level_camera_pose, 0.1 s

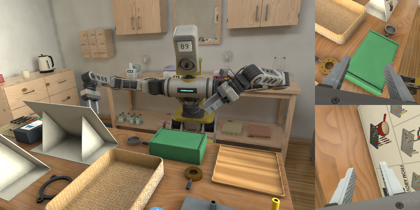R -387 421 1089, 16 83 -53, -40 -44 -81, 43. L 184 318 800, -79 62 7, 9 0 100, 60. Base. Camera 559, -2 35 94, 100 6 0
R403605522516583447460456419043 L546580450421562507509500600060 B500500500

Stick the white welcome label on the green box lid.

R390606527507583445460452422043
